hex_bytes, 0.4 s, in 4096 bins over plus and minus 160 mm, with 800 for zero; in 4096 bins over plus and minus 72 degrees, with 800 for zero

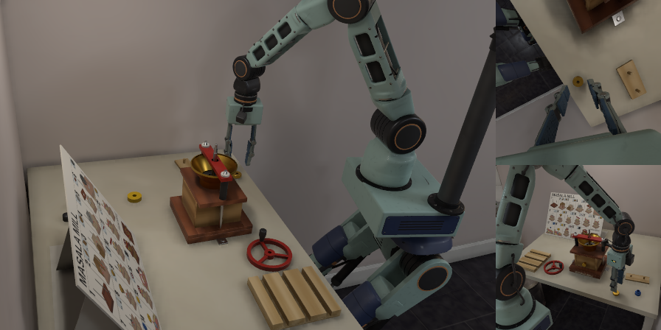R 52 714 1285, 0 100 0, -99 0 -16, 45. Camera 783, 6 50 87, 99 -11 0

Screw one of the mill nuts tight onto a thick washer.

8097F8983800800800AC3
